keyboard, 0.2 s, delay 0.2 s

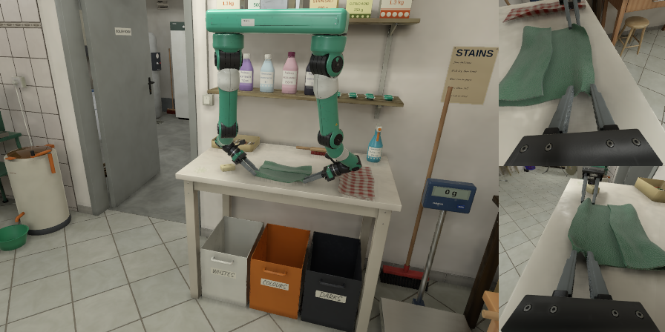R 295 649 1473, -83 49 26, 29 -1 96, 18. L 46 649 1563, 74 60 -31, -38 0 -92, 31. Base. Camera 666, 1 37 93, 100 -2 0

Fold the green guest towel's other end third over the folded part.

R> x9 L> w1 x21
